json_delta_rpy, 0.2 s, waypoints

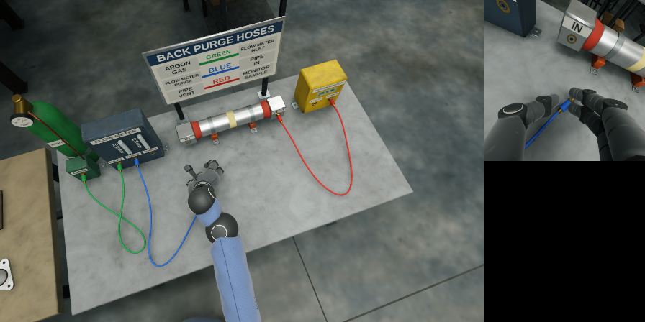R 705 -461 39, 59 -19 -78, 6 -96 28, 15, tips 0 -19 176, 15 18 177, -15 18 178. Base. Camera 326 -429 992, 35 -17 -92, -45 -89 -1

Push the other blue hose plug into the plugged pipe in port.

{"arm": {"position": {"x": -11.5, "y": 6.4, "z": 5.0}, "rotation": {"roll": -4.4, "pitch": -12.1, "yaw": -0.6}, "grip": 0.13, "thumb": {"thumb_x": 0.0, "thumb_y": -2.6, "thumb_z": 0.6}, "index": {"index_x": 0.0, "index_y": 3.0, "index_z": 0.4}, "middle": {"middle_x": 0.0, "middle_y": 1.8, "middle_z": 0.2}}, "base": {"forward": -0.1, "left": -0.1, "turn_left": 0.0}}
